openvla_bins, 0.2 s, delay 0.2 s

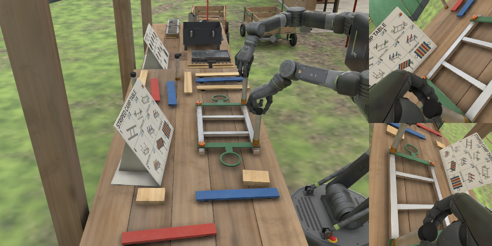R 302 -243 1825, 1 86 51, -59 42 -69, 21, tips 14 29 124, 24 65 125, 6 64 124, -10 40 59, -21 39 53. L 303 -49 1495, 1 86 51, 94 16 -29, 20, tips 16 -29 124, 24 -65 125, 5 -64 124, -9 -40 59, -21 -39 54. Base. Camera 1717, -1 -86 -51

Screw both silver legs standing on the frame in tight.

128 128 128 129 175 155 15 128 128 128 128 128 128 128 128 128 127 129 128 128 128 128 128 128 128 128 176 158 15 128 128 128 128 128 128 128 128 128 127 127 128 128 128 128 128 128 128
